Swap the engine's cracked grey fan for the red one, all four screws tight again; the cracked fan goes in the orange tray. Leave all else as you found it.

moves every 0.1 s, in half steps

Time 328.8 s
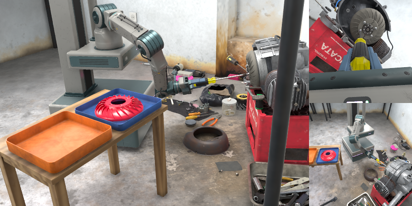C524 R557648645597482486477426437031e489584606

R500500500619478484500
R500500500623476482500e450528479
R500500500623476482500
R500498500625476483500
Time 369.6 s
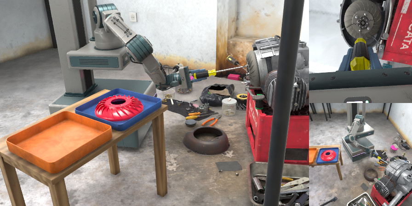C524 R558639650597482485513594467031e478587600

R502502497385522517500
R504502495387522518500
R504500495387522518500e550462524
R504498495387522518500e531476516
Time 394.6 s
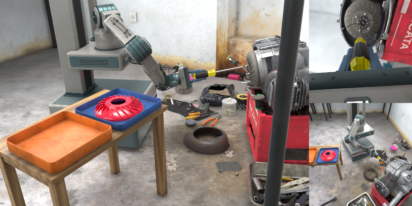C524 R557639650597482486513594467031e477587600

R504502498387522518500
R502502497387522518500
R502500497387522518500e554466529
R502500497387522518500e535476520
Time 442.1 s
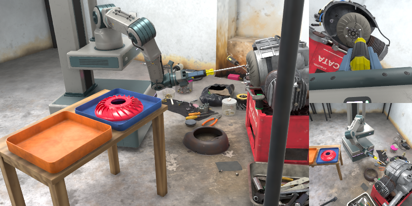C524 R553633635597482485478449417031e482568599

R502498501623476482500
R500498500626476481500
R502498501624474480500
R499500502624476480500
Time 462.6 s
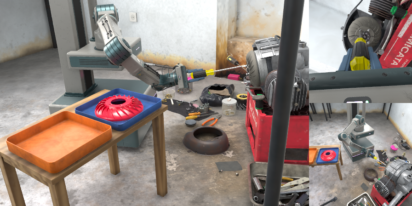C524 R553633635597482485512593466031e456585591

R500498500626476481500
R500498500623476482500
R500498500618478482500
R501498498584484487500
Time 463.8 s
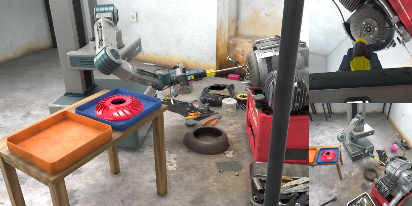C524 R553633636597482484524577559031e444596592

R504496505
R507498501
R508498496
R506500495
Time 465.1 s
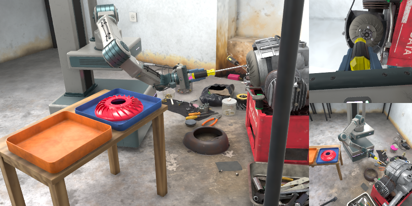C524 R554633636597481486515596476031e455587591

R502502497388522517500
R502500497385522517500
R501500496385522517500
R502500494387522516500e550464511
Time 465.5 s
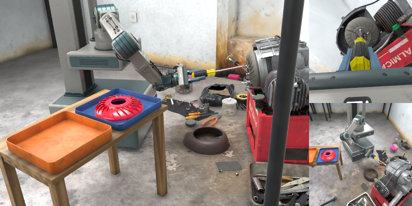C524 R554634636597482486497552414031e466579593

R502498494387522516500
R501496496387522516500
R501496496387522516500
R501496496387522516500
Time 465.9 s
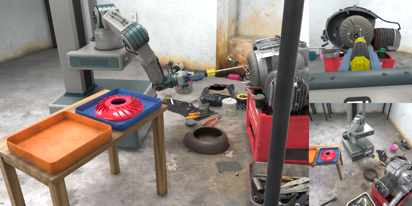C524 R554634635597482486482476405031e476572596

R502496497387522516500
R502494497393520513500
R502496497430514509500
R501496498
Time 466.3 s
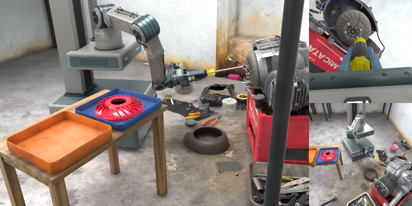C524 R554633634597482485477420444031e487566602

R494498501
R487500500507498498500
R488502503547490491500e468518480
R495500504592482486500e445532470
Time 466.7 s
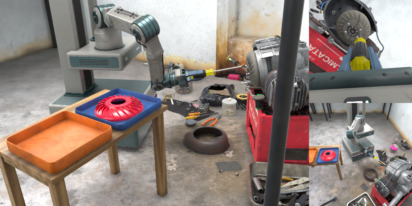C524 R553633634597482486477421443031e485567601

R500498503619478484500
R502496504623476482500
R501498506624476480500
R499498504624476480500
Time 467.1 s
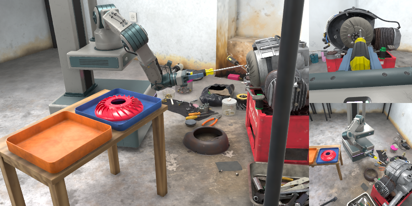C524 R553633636597481485485502401031e472574595

R500498503625476483500e434540481
R500498503625474483500
R500498503623476482500
R500498503624476480500
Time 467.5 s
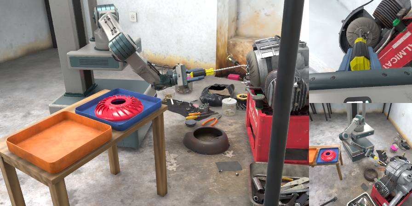C524 R553633636597482485505577437031e460582592

R500498503626476481500
R500498500626476481500
R498500499623476482500
R500498500618476482500e445542505
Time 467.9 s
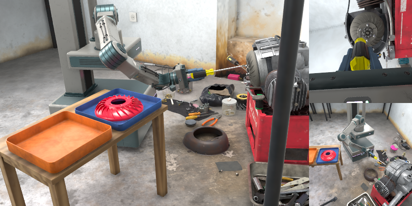C524 R553633636597482485521596520031e449591591

R503498500584482487500
R504498498546490493500
R504500498518496496500
R502500497
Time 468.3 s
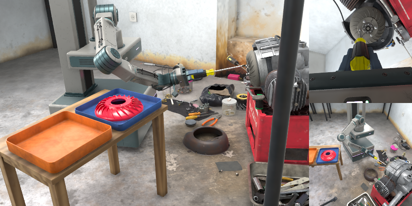C524 R553633636597481486523578558031e444595592

R501500496
R502500494499502502500
R502502494
R502502494
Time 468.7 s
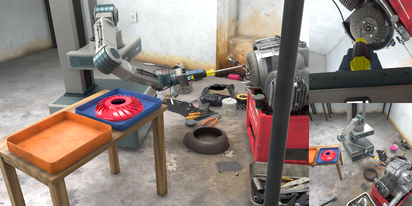C524 R553633636597481486523577559031e443595592

R501500493
R501500496
R504498498
R508498503
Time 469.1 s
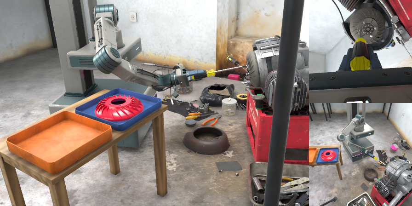C524 R554633635597482487523578559031e444595592

hold
R503498502
hold
hold
R503500500458508505500
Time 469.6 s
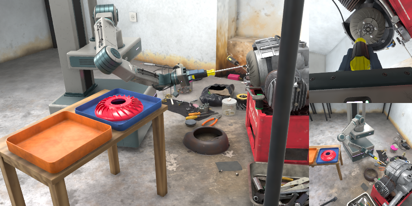C524 R554633636597482486523578559031e444595592

R503502502415516512500
R503502502389522515500
R503502500387522516500
R503502500385522517500
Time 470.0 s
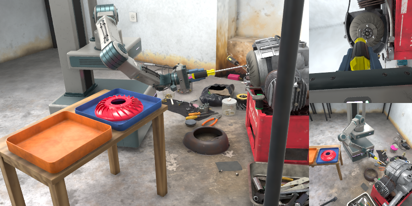C524 R554633636597481485518598496031e452589591

R502502497385522517500
R502502497387522516500
R502500497388522517500
R502500497388522517500
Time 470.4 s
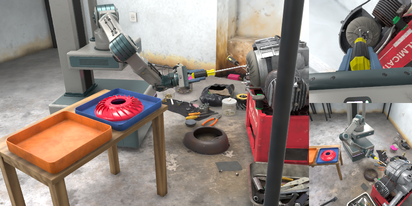C524 R554634636597482486502567426031e463581592

R502498497387522516500
R502500494387522516500
R501498496387522516500
R501496496387522516500
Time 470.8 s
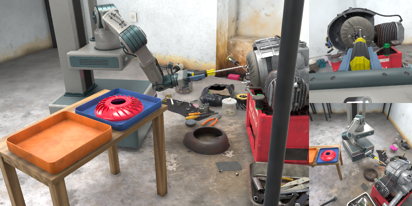C524 R554634635597482486486505401031e474574595

R502496497387522516500
R501496498388522517500
R502496497395520515500e552468528
R502496497431512510500
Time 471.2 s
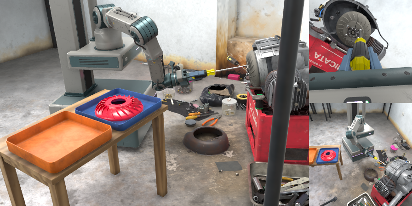C524 R554633634597482485477427436031e485567601

R501498498469506504500
R494498501e492498494
R488502503507500498500e471518482
R488502503549490492500e443530469
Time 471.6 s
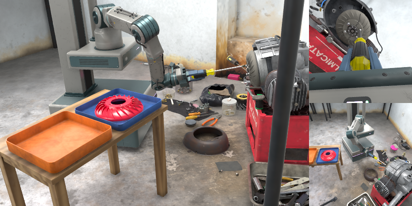C524 R553633634597482485477419446031e485567600

R495502504594482487500e430534463
R499496502620478482500
R500498503624476480500
R502498501624476480500
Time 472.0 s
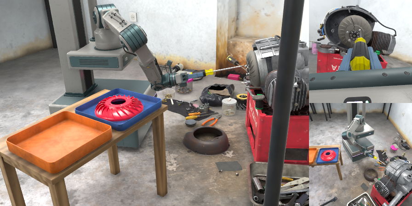C524 R552633635597482485481480404031e471575594

R502498501623474482500
R500498503625474483500e451526488
R500498503625476483500
R500498503626476481500
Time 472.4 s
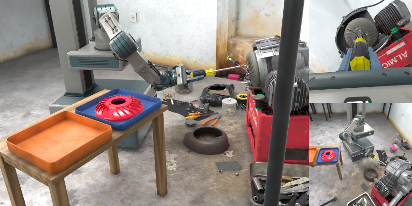C524 R553633635597482486500562422031e461581592

R500498500624476480500
R500498500624476480500
R500498500623476482500
R500500500625476483500
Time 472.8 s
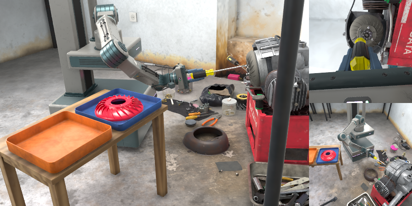C524 R553633636597482485518598498031e450589591

R498500499618478482500
R501498498585484488500
R503498500547490491500
R504498501518496496500
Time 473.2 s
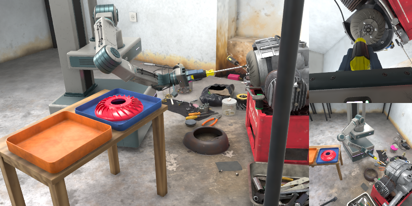C524 R553633635597482486523579557031e443595592

R503498502
R502498504
R504498505
R504498505
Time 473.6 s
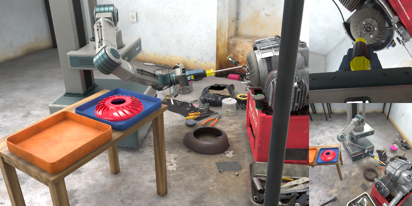C524 R553633636597482485524577559031e443596592

R504496505
R502496507
hold
R506498499
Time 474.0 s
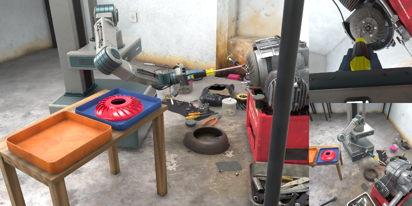C524 R553633637597482485524577559031e444596592

R508500493
R509500492
R509498495
hold
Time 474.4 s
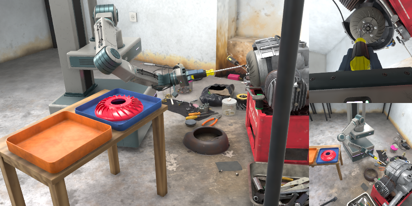C524 R553633636597481486523577559031e444595592

hold
R505498496
R502500497
hold
R501500496
R502500494
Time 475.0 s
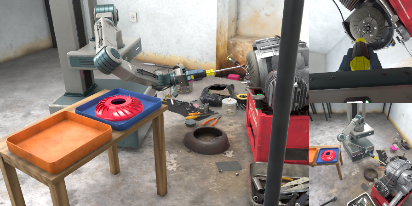C524 R553633636597481486523577559031e444595592

R502500494
R501500496
R499502494
R499502494
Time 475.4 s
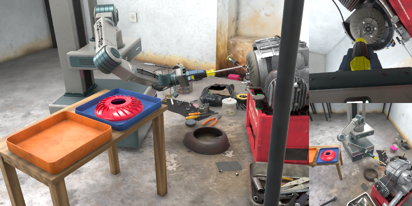C524 R554633635597481487523578559031e444594592

hold
R503498500502504501500
R506496505
hold
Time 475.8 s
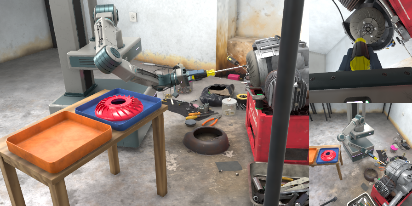C524 R554633635597482486523578559031e444595592

R503498502
hold
hold
R503500500457508507500
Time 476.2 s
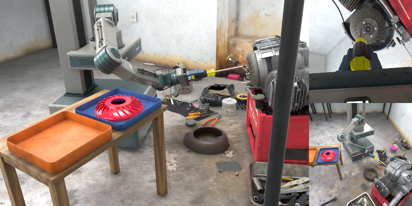C524 R554633636597482486523578558031e444595592

R503502502415518512500e532476495
R503502502389522515500
R503502500388522517500
R503502500385522517500
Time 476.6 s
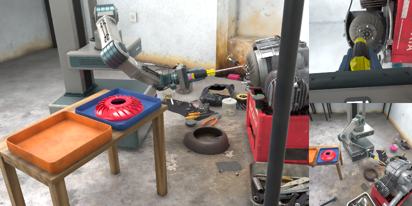C524 R554633636597482485518598496031e452589591

R504502498387522516500
R502502497387522516500
R502502497388522517500
R502500497388522517500
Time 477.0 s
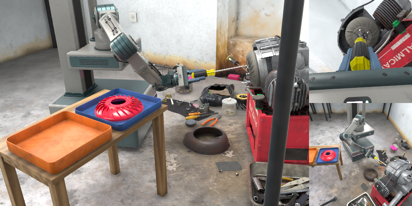C524 R554634636597482485499560420031e462582592

R502500494387522516500
R502498494385522517500e553460513
R501498496387522516500
R501496496388522517500
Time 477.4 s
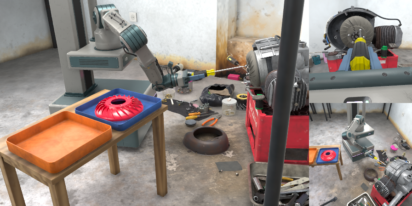C524 R554634635597482486483485403031e473574595

R502496497388522517500
R502496497387522516500
R502496497394520516500
R502496497430514512500e534476519
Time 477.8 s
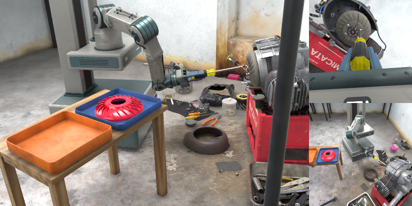C524 R554633634597482486477422442031e485567601

R501498498471506505500
hold
hold
R503498500
R497500500
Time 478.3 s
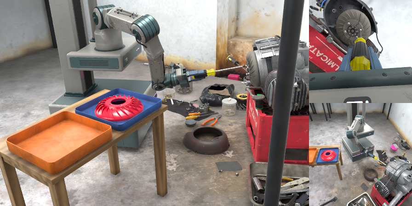C524 R554633634597482486477419446031e486566601

R488502503e486510492
R484514498518498496500e456536476
R493534489549492492500e442554470
R502546481574486489500
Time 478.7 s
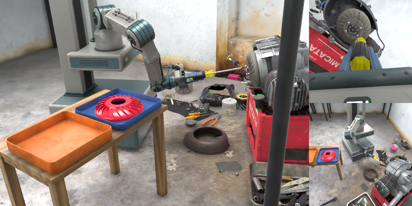C524 R552636633597482485476428435031e479572598

R505548484584484487500
R507534488567486489500
R513516493535492494500
R512500497
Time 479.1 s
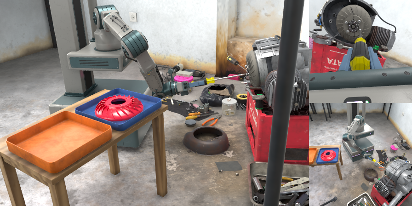C524 R554643631597481486480465409031e474580596

R507498498
hold
hold
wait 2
R502498501
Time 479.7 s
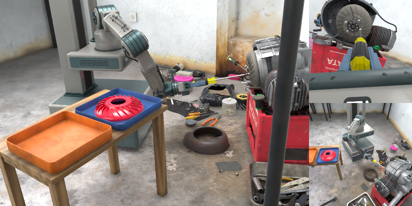C524 R555643631597482486480465409031e474580596

R504498501
R507498501
R507498498
R507498498
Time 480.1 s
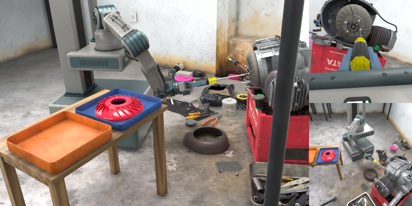C524 R556643631597482486480465409031e474580596

R508498499
R500500500
hold
R500498500
hold
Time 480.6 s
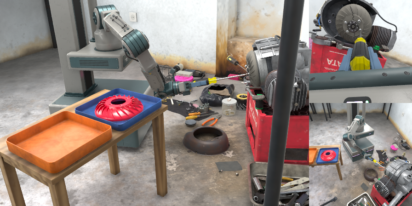C524 R556643630597482485480465409031e474580596

hold
hold
R499498502543490493500
R499496504580484489500
R500496503569486490500
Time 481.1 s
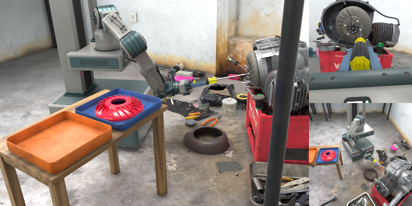C524 R556643631597482486483483403031e471581595

R503498502
R504500498
R503502500
R504502498
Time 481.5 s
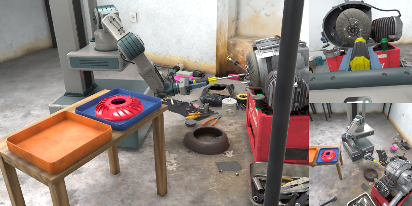C524 R556643631597481486487504401031e470582595

R504504498
hold
R504504498
hold
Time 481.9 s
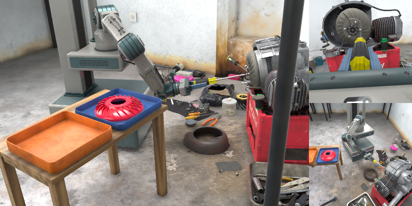C524 R556643631597481486487504401031e470583595

R504504498
R502504497
R504504498
R506498499
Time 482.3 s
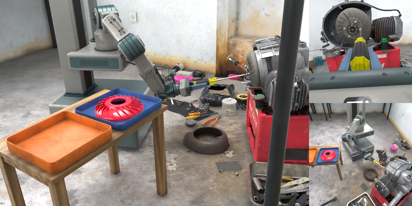C524 R556644631597480487487504401031e470584595

R507494501
R504494501
R503496500
hold
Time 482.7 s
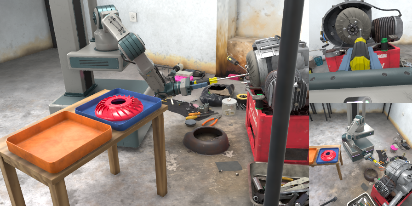C524 R557643631597482486487503401031e470583595

hold
R502498497464506505500
R501496496429514510500
R501496496406518513500
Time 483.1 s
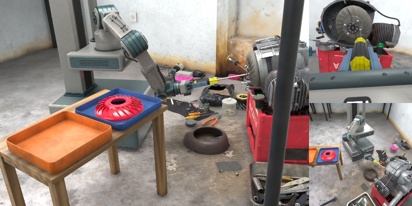C524 R556643630597482486482473406031e473580596

R501494496406518513500e543470516
R502496497405518512500
R501494498410516511500
R501496498441512507500
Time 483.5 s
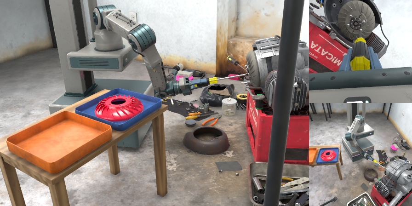C524 R556642630597482487478422442031e482575599

R501496498475504503500
R494500501
R486500502506500499500
R488502503543492493500e470522487
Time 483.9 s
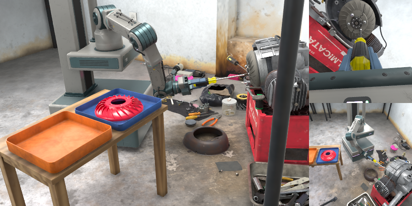C524 R555642630597482486478421443031e483574600

R493504502584484487500e453530479
R500504503606480484500
R501502506611478485500
R502500504611478485500e445532483
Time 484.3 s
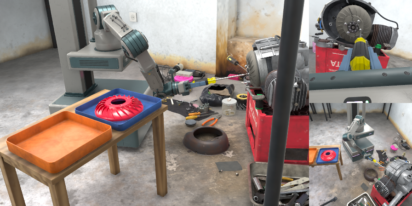C524 R555643631597482486483482403031e474580596

R499500504611478485500
R499500504611478485500
R501500506613478484500
R500498503613478484500
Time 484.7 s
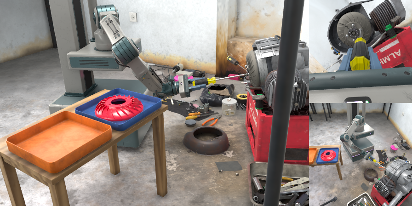C524 R555643632597482486499557418031e463586593

R500496503611478485500
R499496502611478485500e448532495
R498496503611478485500
R499494502612480483500
